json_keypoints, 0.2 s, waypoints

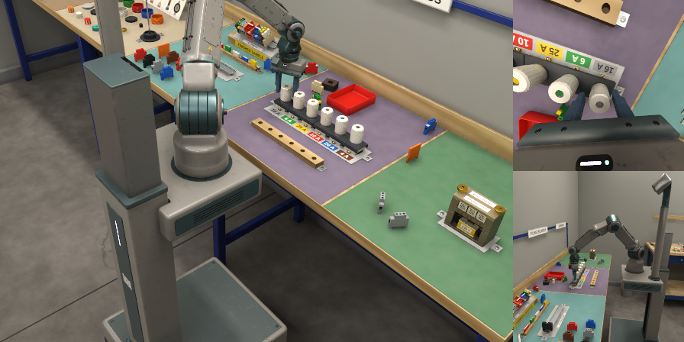R 542 184 74, 1 0 -100, -40 92 0, 50. Base. Camera -571 -949 968, 52 59 -62, 77 -64 3
{"arm": {"points": [541.2, 183.8, 194.3, 555.7, 151.6, 74.4, 528.0, 216.0, 74.2]}, "base": [0.0, 0.0, 0.000]}

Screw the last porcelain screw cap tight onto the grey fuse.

{"arm": {"points": [541.2, 184.0, 207.2, 556.9, 152.3, 87.3, 526.9, 215.6, 87.1]}}
